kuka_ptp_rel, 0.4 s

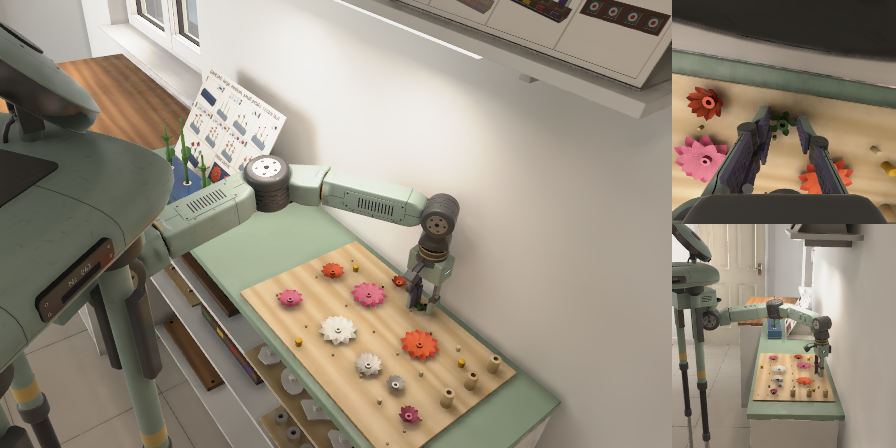R joints 26 100 94 67 81 89 113, 550 -555 31, 2 -2 -100, -44 -90 1, 32. Torso joints 613. Base. Camera -362 -563 878, 78 19 -59, 29 -95 7

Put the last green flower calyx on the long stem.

PTP_REL {A1 -0.14, A2 1.39, A3 -0.92, A4 -0.40, A5 -0.93, A6 1.47, A7 0.35}
GRIP(26.9)
